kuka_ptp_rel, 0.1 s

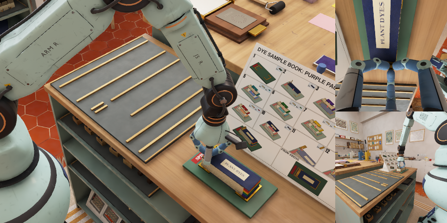R joints 32 40 105 7 30 169, 405 -267 56, 1 0 -100, -89 45 -1, 9, tips 0 -13 132, 11 6 131, -12 6 131. Torso joints 303. Base. Camera -174 -639 880, 53 48 -70, 70 -72 3

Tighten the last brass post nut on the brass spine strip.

GRIP(12.6)
SET_thumb({thumb_x 0.0, thumb_y -2.5, thumb_z 0.5})
SET_index({index_x 2.6, index_y 1.1, index_z 0.5})
SET_middle({middle_x -2.0, middle_y 1.6, middle_z 0.5})
